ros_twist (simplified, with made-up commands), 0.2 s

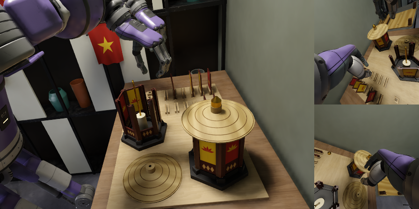R 541 -14 324, 0 0 -100, 94 -34 0, 34, tips 15 22 124, 21 72 125, 4 71 125, -12 72 122. L 541 226 300, 0 0 -100, -77 64 0, 8, tips 15 -30 125, 15 -63 126, 6 -44 74, -10 -40 66. Base. Camera 588 -561 564, -8 84 -54, 99 0 -15

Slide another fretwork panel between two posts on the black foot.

right_twist: {linear: {x: 0.000, y: 0.000, z: 0.000}, angular: {x: 0.00, y: 0.00, z: 0.00}}
right_gripper: {position: 0.035}
right_thumb: {thumb_x: 0.000, thumb_y: 0.000, thumb_z: 0.000}
right_index: {index_x: 0.000, index_y: 0.000, index_z: 0.000}
right_middle: {middle_x: 0.000, middle_y: 0.000, middle_z: 0.000}
right_ring: {ring_x: 0.000, ring_y: 0.000, ring_z: 0.000}
left_twist: {linear: {x: 0.000, y: 0.000, z: 0.000}, angular: {x: 0.00, y: 0.00, z: 0.00}}
left_gripper: {position: 0.008}
left_thumb: {thumb_x: 0.000, thumb_y: 0.000, thumb_z: 0.000}
left_index: {index_x: 0.000, index_y: 0.000, index_z: 0.000}
left_middle: {middle_x: 0.000, middle_y: 0.000, middle_z: 0.000}
left_ring: {ring_x: 0.000, ring_y: 0.000, ring_z: 0.000}
cmd_vel: {linear: {x: 0.083, y: 0.002}, angular: {z: 0.00}}
